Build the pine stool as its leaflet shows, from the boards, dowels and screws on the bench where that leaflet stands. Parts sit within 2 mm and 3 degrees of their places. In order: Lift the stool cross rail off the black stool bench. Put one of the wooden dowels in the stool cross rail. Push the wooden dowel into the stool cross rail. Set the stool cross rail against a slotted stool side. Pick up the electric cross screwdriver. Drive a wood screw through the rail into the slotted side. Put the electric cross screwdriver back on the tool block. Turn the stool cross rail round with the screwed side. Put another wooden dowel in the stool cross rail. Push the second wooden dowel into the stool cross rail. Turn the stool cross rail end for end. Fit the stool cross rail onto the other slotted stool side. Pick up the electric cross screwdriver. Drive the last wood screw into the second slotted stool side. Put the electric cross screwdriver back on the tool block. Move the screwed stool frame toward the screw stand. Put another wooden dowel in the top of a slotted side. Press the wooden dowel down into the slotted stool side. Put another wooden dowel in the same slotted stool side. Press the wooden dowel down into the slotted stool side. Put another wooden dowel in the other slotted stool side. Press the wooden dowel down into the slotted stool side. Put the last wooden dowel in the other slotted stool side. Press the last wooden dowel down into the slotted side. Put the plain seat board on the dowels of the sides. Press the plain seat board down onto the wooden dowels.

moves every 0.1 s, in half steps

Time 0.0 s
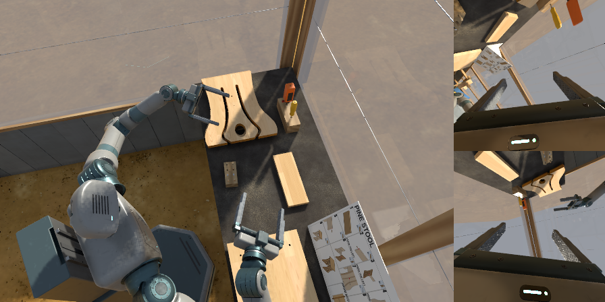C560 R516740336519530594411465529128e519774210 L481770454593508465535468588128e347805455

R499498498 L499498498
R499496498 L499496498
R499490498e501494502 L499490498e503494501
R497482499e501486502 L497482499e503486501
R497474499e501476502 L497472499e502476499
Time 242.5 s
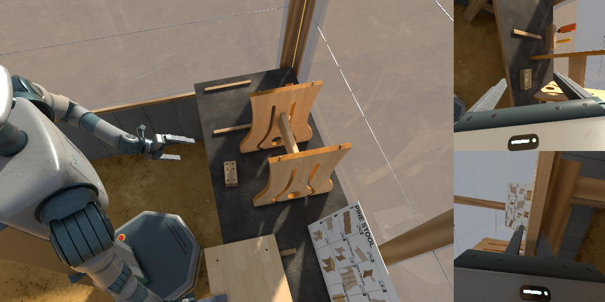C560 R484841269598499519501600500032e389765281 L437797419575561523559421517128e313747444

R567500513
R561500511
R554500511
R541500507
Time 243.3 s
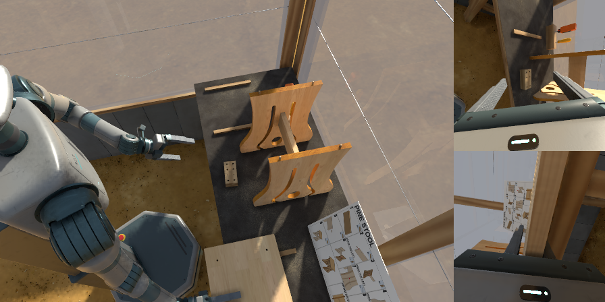C560 R496841271598500520500600500032e398767282 L437797419575562523559421517128e313747444

hold
R499498498500500500468
hold
hold
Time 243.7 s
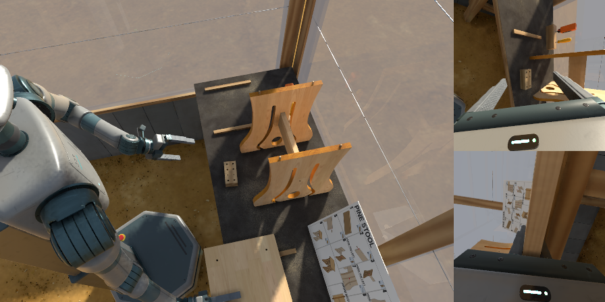C560 R496842271598500520500600500021e398767282 L438797419575562523559421517128e313747444

hold
hold
Re499500494
hold
Re495498482
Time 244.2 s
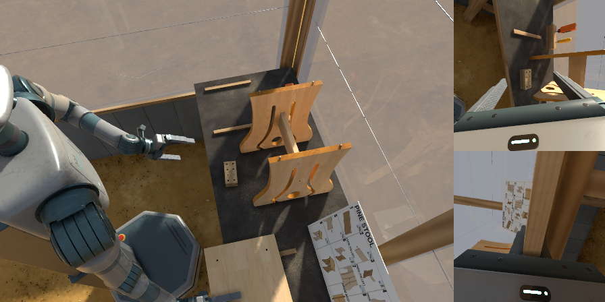C560 R496842271598501520499600500021e398767281 L438797419575562523559421517128e313747444

R500490500 L501496502
R498484501 L507492508
R498472501 L516482521501500497500
R497456502502500496500e460496523 L530470536502502495500
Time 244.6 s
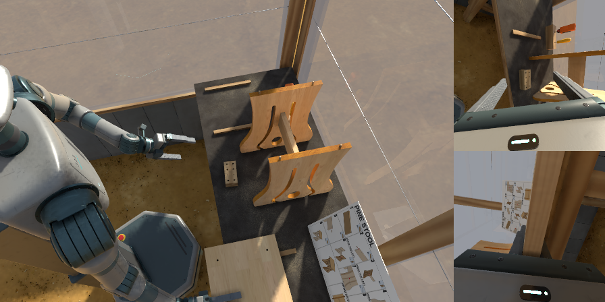C560 R497841271598502520498600500021e394766280 L438796420575561523559421517128e314747445

R498440501e452494529 L542458550502502492500
R498428501504500491500 L549450558502504492500e536468555
R502418499506502490500 L552446560502504492500e557442589
R504416500511500491500e452488504 L551442558502504492500e578414617
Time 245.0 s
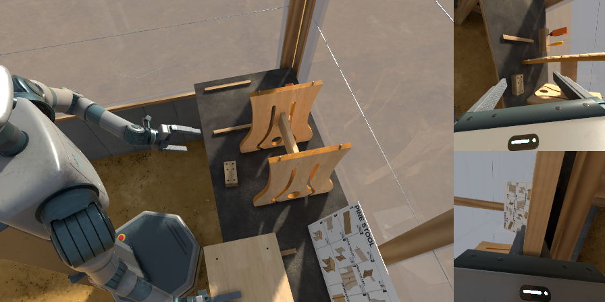C560 R497834271598504520496600500021e384764284 L445790427578558523556419516128e319743453

R507416501518500495500e451484486 L549442558502502492500e591394628
R511416503523498496500e455484468 L546442557501502493500e594382622
R514416504530500497500e458482462 L546442557501502493500e592374611
R516412505537498497500e465484467 L546442557501504493500e592370597
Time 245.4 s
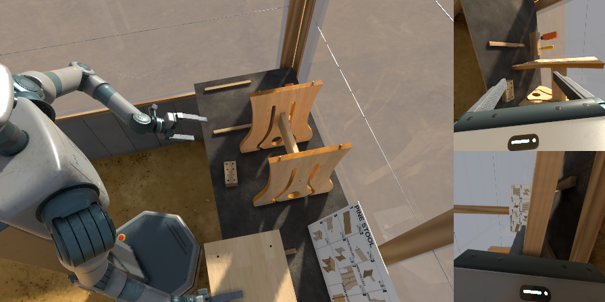C560 R498821272598504519494599512021e374761281 L455780437581554522552416514128e334725472

R521406504545498498500e469486469 L548438560501504493500e587368584
R526396506550498499500e471484468 L552434567502504492500e584364572
R529390507554500502500e475486475 L557430573502504492500e577364560
R532384507558500502500e479486475 L562426577502504492500e569372548
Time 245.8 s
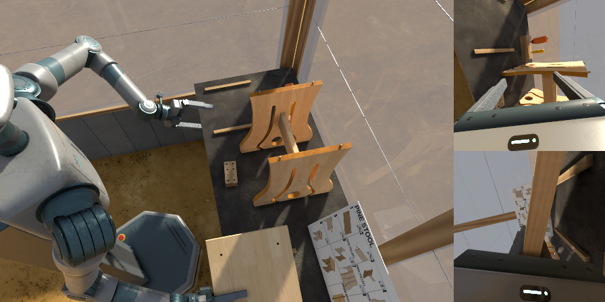C560 R503807272598504519489592538021e367757275 L464770448585549521548413512128e347704485

R532386507560498501500e487490477 L566428580502504492500e555390536
R532392507560498501500e496496484 L569434581502502492500e539416524
R533402509560500501500e504500491 L570446582503502489500e526446513
R532416512561500502500e511504499 L571466581503504489500
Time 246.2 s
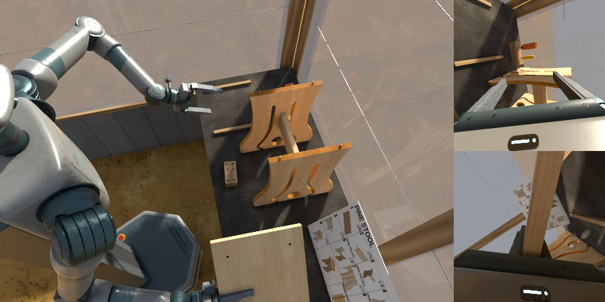C560 R507793273598504519485575564021e364755270 L474760459587545520544411510128e354689490

R533424514561500502500e515508503 L568490579503504489500
R533430514560500501500e521510500 L557512569501504490500
R535434513559500503500e522510499 L545528555502502492500
R535436513561500502500 L530532536502502495500
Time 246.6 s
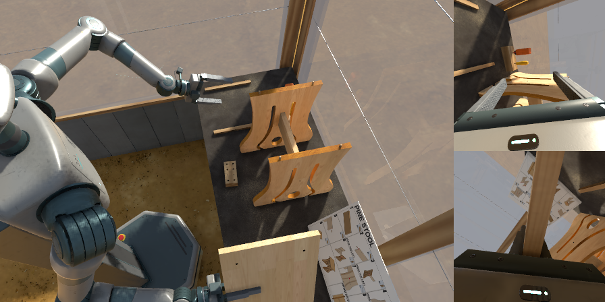C560 R514781276598503519482544588021e366755266 L486760472590539518539408508128e357691489

R534434511561500502500e526510492 L517528522
R535434513561500502500 L506516510501500497500
R534432515561500502500
R536430519559500503500
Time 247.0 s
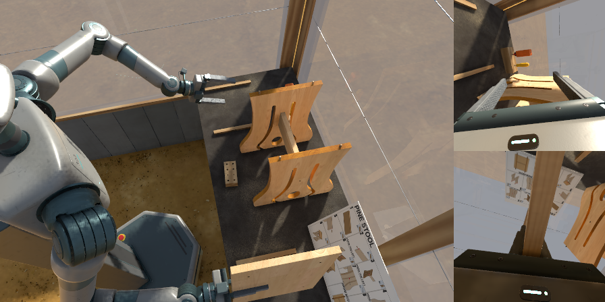C560 R519774278598504518481514597021e370754259 L488764475591538518537408508128e358694487

R535426522561500502500
R537424525561500502500
R537422529561500502500e546508479
R537420532560500501500e551506473
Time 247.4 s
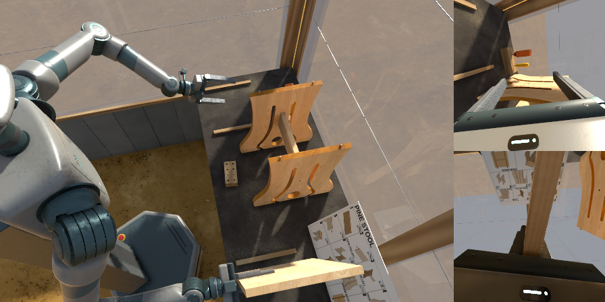C560 R526763282598504518484474595021e377754251 L488764475591538518537407508128e358695487

R537418532560500501500e557504468
R537418529560500501500e563502465
R536418530561498502500e567502464
R534416531559498503500e572500469
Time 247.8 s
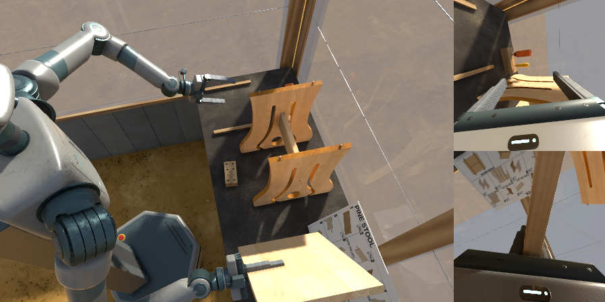C560 R532752287598504518487443581021e387753241 L488764475591538518537407508128e358695487

R533414534559498503500e575502474
R531412538559500503500e579500478
R530410541561500502500e582502483
R529410543561500502500e586500486
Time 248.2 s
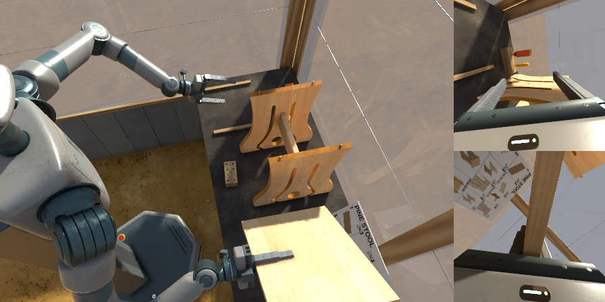C560 R537741292598504518492421560021e401751235 L488764475591538518537407508128e358695487

R528410546561500502500e592498487
R527410547558500502500e597496493
R528412553556500501500e598500507
R527418565548498500500e595514534
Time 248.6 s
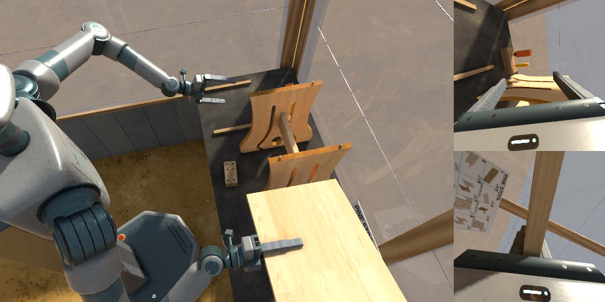C560 R543727300598504517499403526021e417750232 L488764475591538518537407507128e358695487

R531426579540498498500e590528566
R531434600530498497500e587540598
R533442615523498496500e583546623
R528450627518498495500e575544637
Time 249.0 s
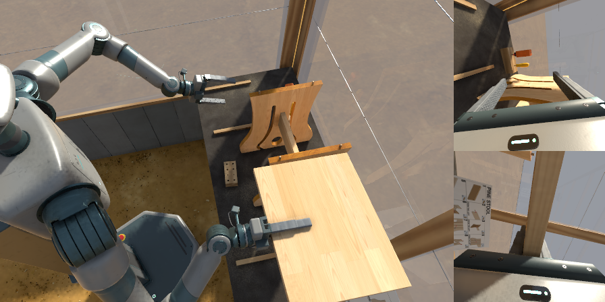C560 R549718314598504517503400507021e433755245 L488764475591538518537407507128e358694487

R522458632515498494500e563540644
R510466636e545536645
R500476638508496493500e528528643
R492484640e515522636
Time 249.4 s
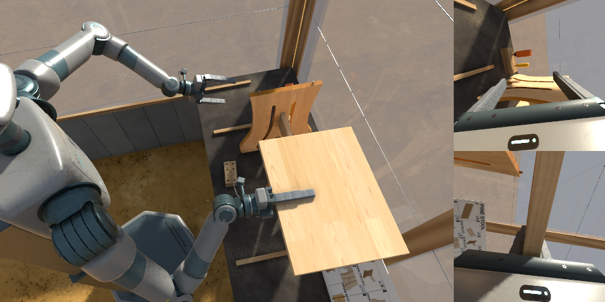C560 R552715336599503517503400501021e443761269 L488764475591538518537407508128e358694487

R487488640e504516633
R483492641e497512633
R478494641e490506629
R474496641e485502623
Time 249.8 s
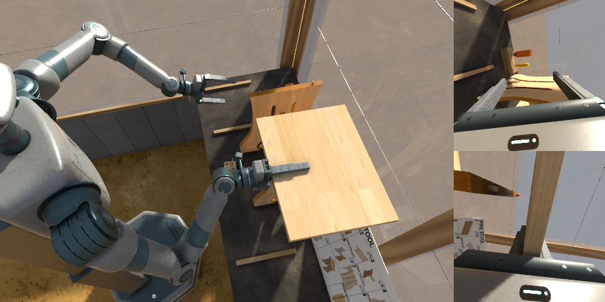C560 R551715358598503517503400501021e443763292 L488764475591538518537407508128e358694487

R471496640e482496618
R471496640e482492614
R472496638e481486609
R473498635e484482601
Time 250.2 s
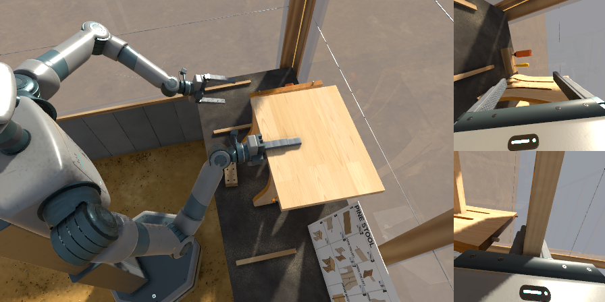C560 R547716381598503517503400501021e439762312 L488764476591538518537407508128e358694487

R474500629e486478593
R478504620e490478584
R483508608e495478572
R489510594e498478558
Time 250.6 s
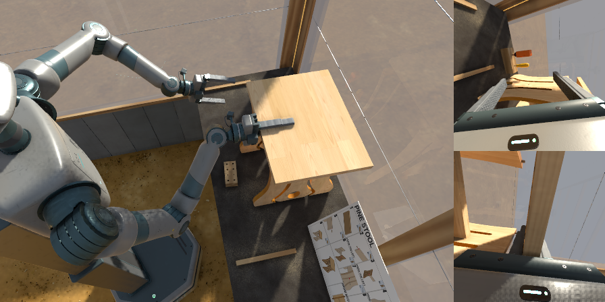C560 R544718401598503518503400500021e437758328 L488764476591538518537407508128e358694487

R492510576e502480547
R494506554e504484532
R496502534
R497496515
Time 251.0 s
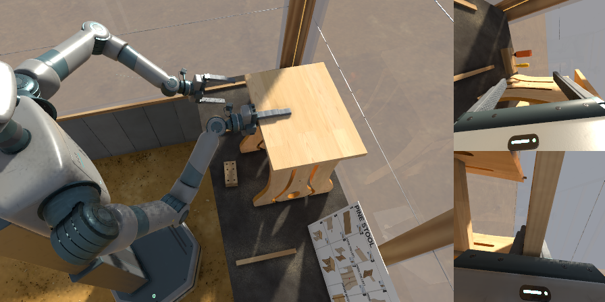C560 R544721412598503519503400501021e436756334 L488764476591538518537407508128e358694487

hold
hold
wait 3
R497486495 L499496494
R498484492501500490500 L499494494
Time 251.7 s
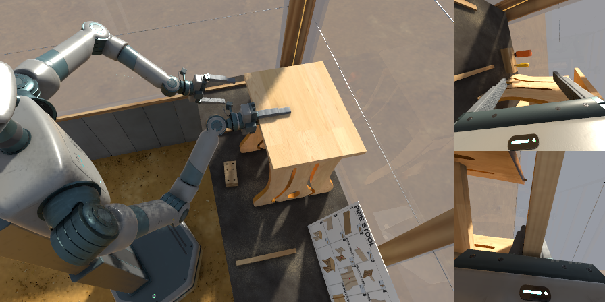C560 R544722414598503519503400501021e436755335 L488764476591538518537407508128e358694487

hold
R498488492
R496490493502500492500
hold
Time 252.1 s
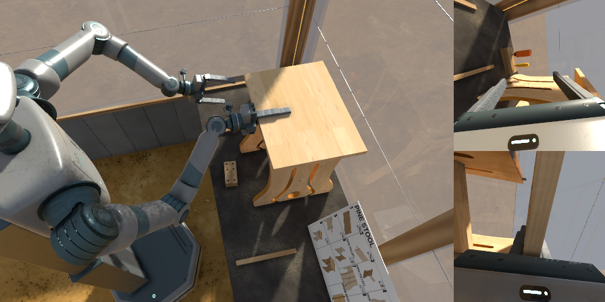C560 R544721413598502519502400501021e436756334 L488764475591538518537407508128e358694488

hold
R498492497502500492500e514498497
R498496497503502489500e518500492
R498504497
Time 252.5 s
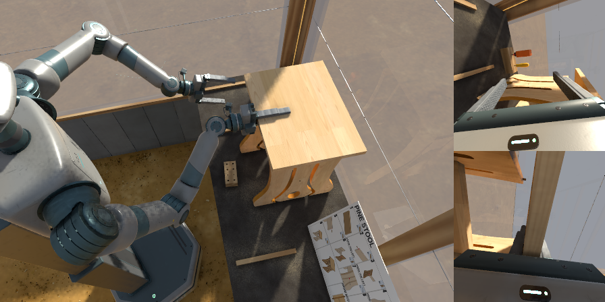C560 R543721413598501519501400500021e437756334 L488764475591538518537407508128e358694487

R497512499
R497518499e508502491
R496518498501500490500e507502492
R496514498e508500493
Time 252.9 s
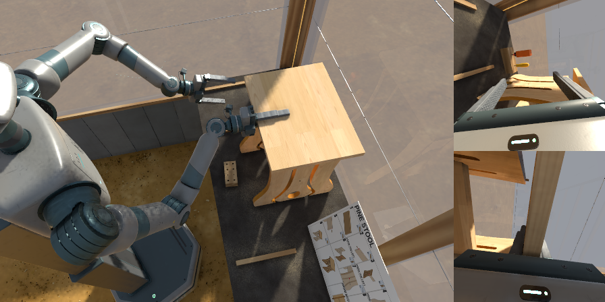C560 R543725414598499518499400500021e437756333 L488764475591538518537407508128e358694488

R496514498e506500494
R498512497e506500494
R499512494e507500496
R499514494e507500496
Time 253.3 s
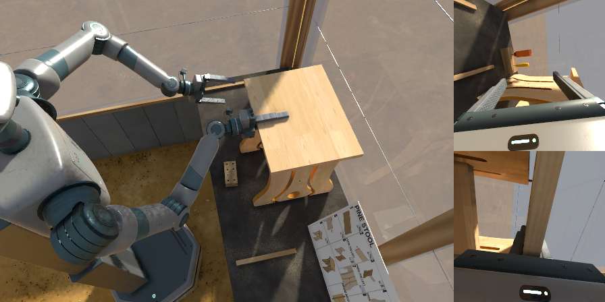C560 R543728414598498518498400500021e436757331 L488764475591538518537407508128e358694488

R500518496e509502495
R500520496e509502492
R500522496e507504492 L501498497
Re507504492
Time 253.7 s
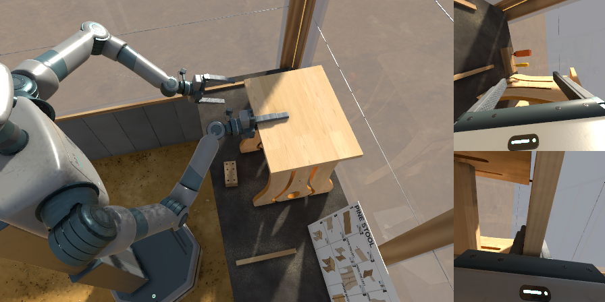C560 R543729414598499518499400500021e436757332 L488763475591538518537407508128e358694487

Re506504490
Re506504490
Re506504490
Re506504490
Re506504490
Re506502490
Re506502490
R499516494e506502490 L501490497499502498500
R499512494e507502492 L504480495497506495500
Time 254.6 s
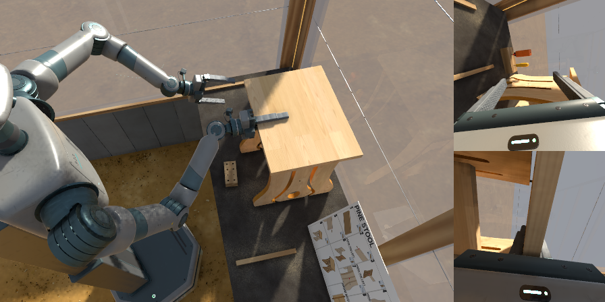C560 R543730414598499518499400500021e436757332 L488763475591538518537407508128e358694487

R500508496e508502493 L509456492495514491500
R500500496e509502495 L514426485491524484500
R500496496e510500497 L520396479487534482500
R500492496503502489500e510498497 L525374475485542481500
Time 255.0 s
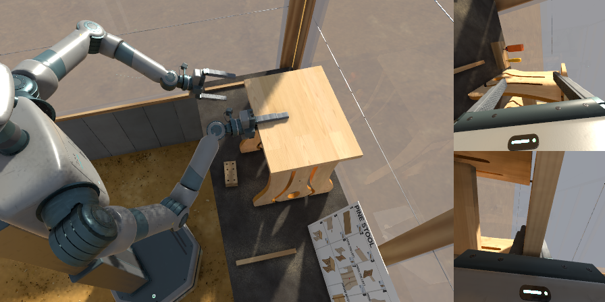C560 R543730414598499519499400500021e436757331 L490756474594533509532406508128e353693489

R495494496502502495529e509498495 L529362474487546485500
R492494493 L533360472490546490500
R476498490 L538360469492544498500
R457504485e479512484 L544364468495540503500
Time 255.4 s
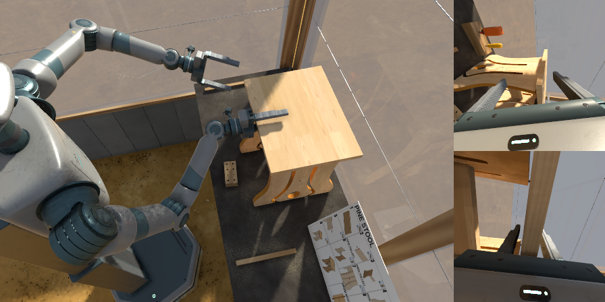C560 R542729414598498518498400500050e436757331 L495733470595525481527404508128e350691490

R430504482e467518478 L553366463499536510500
R404504476e455522468 L559374462502530515500
R387500474500500500500e448522465 L566380463505522520500
R379498472e444522465 L574388465507514524500
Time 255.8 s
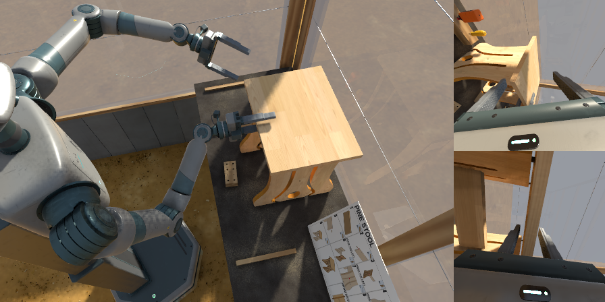C560 R529729411598497518497400500050e429761326 L505712464588531464535406503128e361676491

R388488473500500504500e455516473 L583398464510508526460
R408472476498498508500e475508484 L592410464512500530460
R439448477497498515500e505498504 L601428464516492532460
R472424479494496522500e544486526 L611448465516482532460
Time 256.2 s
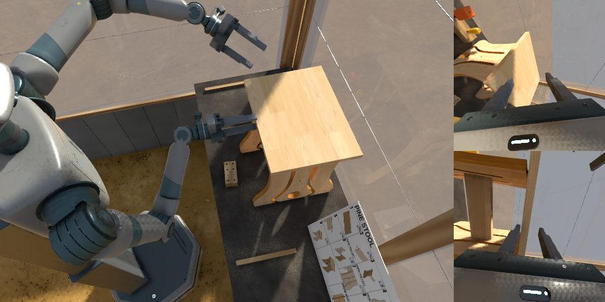C560 R514727408598500519500400500050e424763322 L517699460582544463547412498087e381652486

R503406480492494527500e575472547 L614478466518474531460
R525398479492492530500e581460567 L611510469519466530460
R541398475491492533500e579450579 L603546474518458529460e650412363
R555406467491492533500e579442584 L586578481518450524484e646440351
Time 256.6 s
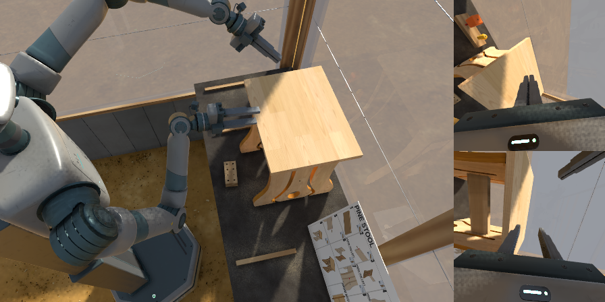C560 R514713405597515521514401504050e435758330 L535697454576561478562422498002e404631468

R569420459491492533500e579438579 L567596488518446520500e636464347
R582442454491492533500e576438570 L549604493516446516500e623484348
R592464448491492533460 L532590496513452511500e600506372
R599488444491492533460 L520570498510462506500e571522410
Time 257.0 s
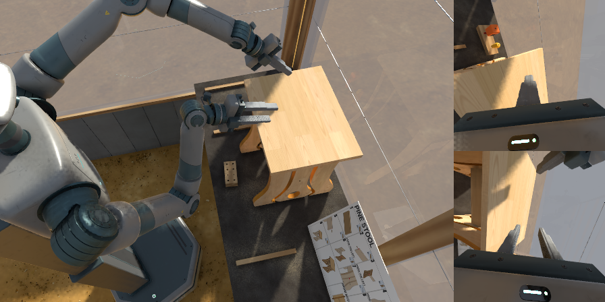C560 R526701399591534524532406510050e447748342 L546712453570571505570430510000e423626445

R603510442491492533460e569452521 L509546500506474503500e544526448
R601530443491494533500e555458520 L500528500e524524477
R599546447491494533500e537462525 Le512518493
R592560448491494533500e532466523
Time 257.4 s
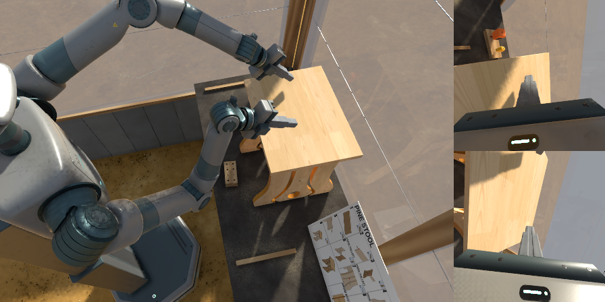C560 R543703390582551526549414517000e457741345 L549719453567572517570431518000e428628438

R587566451492494530500e524464530
R577568454492494530500e524468526
R562562463493494525500e518470524 L495498496
R543548474494496517500e514476520
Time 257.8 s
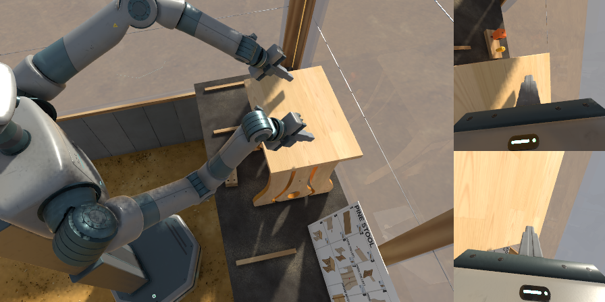C560 R557714382571566526562425523000e461736349 L549720453567572517570431518000e429628438

R525532484497498511500e506484515
hold
hold
hold
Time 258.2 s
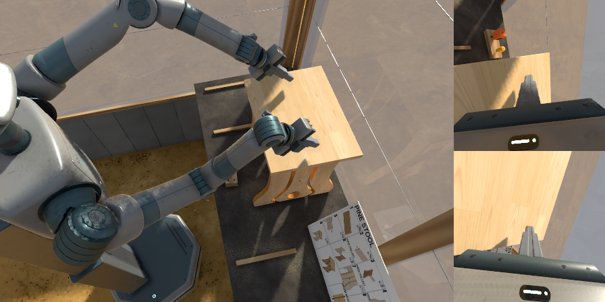C560 R562719380565571526566430525000e462734351 L549720453567572517570431518000e429628438

hold
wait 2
R498500501 L495500498
R497500502 L492502498
R497500502
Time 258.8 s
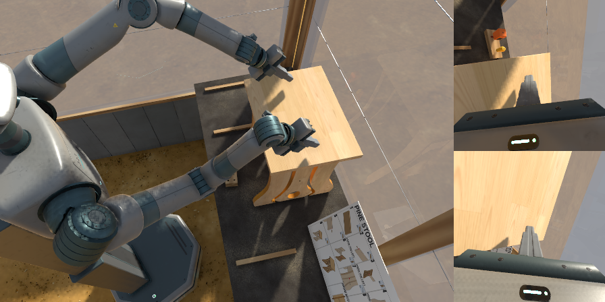C560 R562719380566571526566430525000e462734351 L548720453567572517570431518000e429628438

hold
hold
R497504499 L495502498e499520514
R497510499498500501500 L495508498e498526517
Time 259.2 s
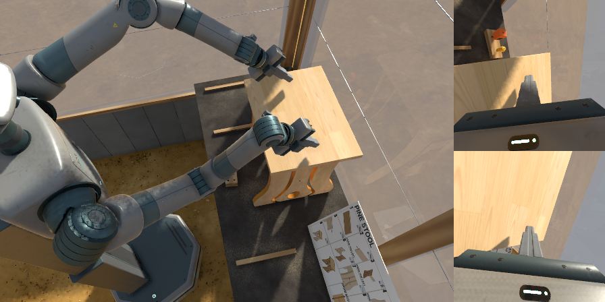C560 R562720380566571526566430525000e462734351 L548721453567572517570431518000e429628438

R496522500 L493518499e501532518
R497530502497500502500 L493526499e505536513
R498534501 L495530498e505538513
R500534500 L496530498e503540514
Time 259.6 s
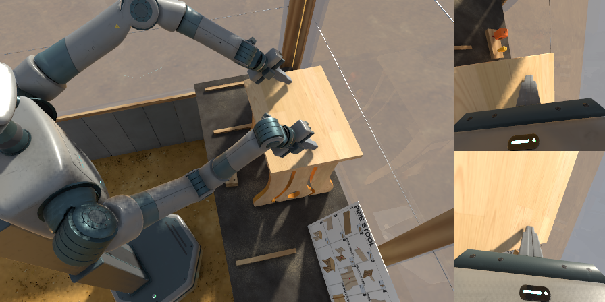C560 R562725380565572524567431526000e460736350 L548725453567572517570431518000e429631440

R500532500 L499530498e505544513
R500534500 L500532500e505548513
R503546501 L500542500e508554514
R503556501 L503550501e503554514
